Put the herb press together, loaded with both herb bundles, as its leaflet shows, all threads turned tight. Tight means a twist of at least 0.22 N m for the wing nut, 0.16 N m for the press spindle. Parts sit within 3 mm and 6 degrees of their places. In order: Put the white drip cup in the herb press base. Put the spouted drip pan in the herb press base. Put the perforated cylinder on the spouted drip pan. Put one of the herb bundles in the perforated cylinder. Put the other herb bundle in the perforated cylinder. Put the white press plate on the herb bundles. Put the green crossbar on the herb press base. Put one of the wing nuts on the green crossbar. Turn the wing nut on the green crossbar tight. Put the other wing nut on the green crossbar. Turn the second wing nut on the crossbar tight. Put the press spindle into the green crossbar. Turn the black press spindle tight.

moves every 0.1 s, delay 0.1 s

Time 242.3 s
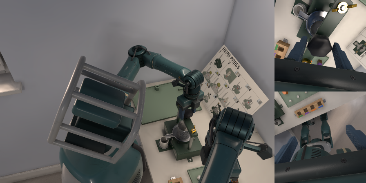C546 R547662330500600500506500400110e510627268 L554734438500600500579500561057e500691489

L500500500499447500500
L500500500500448500500
L500500500500448500500
L500500500499448500500e500497500
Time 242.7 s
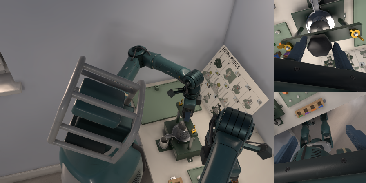C546 R547662330500600500506500400110e510627268 L554734438500600500511500599057e500691489

L500500500499447500500
L500500500499447501500
L500500500499448501500
L500500500500448500500
